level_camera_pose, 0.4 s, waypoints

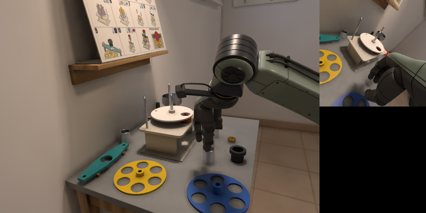R 107 277 507, -2 100 2, -1 -2 100, 29, tips 19 32 149, 30 80 150, 8 80 150, -14 48 80. Camera 397, -2 32 95, 100 6 0
R527569377498600502499498600029t500500500i500500500m500500500r500500500

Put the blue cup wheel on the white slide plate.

R531585359500600500489500599030t500499500
